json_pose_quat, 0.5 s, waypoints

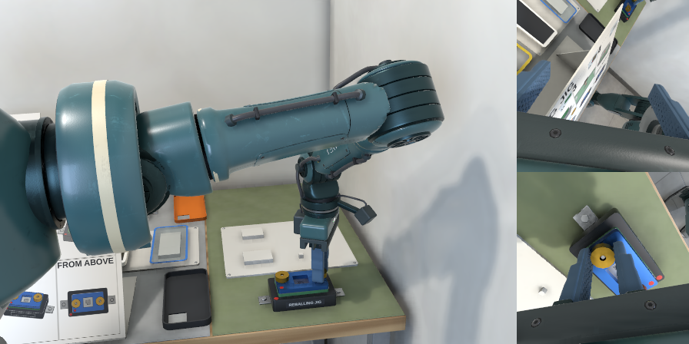R 306 -526 904, 0 0 -100, -87 50 0, 25. L 426 35 1211, -11 -73 -68, -87 -26 41, 110. Base. Camera -497 -271 1435, 91 -17 -37, -20 -98 -4
{"right": {"position": [0.306, -0.526, 0.904], "rotation": [0.001, -0.500, 0.866, -0.001], "gripper": 0.025}, "left": {"position": [0.426, 0.035, 1.211], "rotation": [0.366, 0.777, -0.486, 0.161], "gripper": 0.110}, "base": [0.000, 0.000, 0.000]}

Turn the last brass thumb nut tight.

{"right": {"rotation": [-0.001, -0.469, 0.883, 0.003], "gripper": 0.065}, "left": {"position": [0.426, 0.035, 1.212]}}
